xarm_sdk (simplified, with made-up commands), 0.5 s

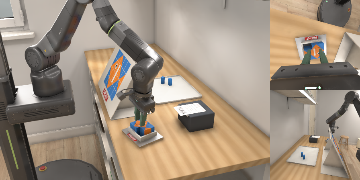R 407 -405 76, -5 19 -98, -27 94 19, 28. Base. Camera 163 -1298 650, 23 87 -43, 96 -27 -3
arm.set_servo_cartesian([407.4, -405.4, 76.4, 168.8, 0.4, -164.2])
arm.set_gripper_position(213)
base.move(0.0, 0.0, 0.0)

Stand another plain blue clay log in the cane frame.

arm.set_servo_cartesian([502.4, -305.7, 83.7, 168.8, 0.4, -164.1])
arm.set_gripper_position(203)
base.move(-0.1, -0.1, 0.0)
